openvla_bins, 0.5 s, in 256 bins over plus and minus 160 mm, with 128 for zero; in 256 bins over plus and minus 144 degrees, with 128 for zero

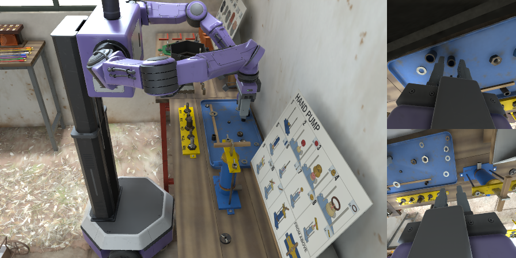R 174 -69 1160, -2 79 62, 9 62 -78, 24. L 238 -72 1533, 8 81 58, -42 56 -72, 32. Base. Camera 931, 2 -79 -62

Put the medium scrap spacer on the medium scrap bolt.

128 128 128 128 128 128 66 128 136 134 128 128 128 88 128 128 128
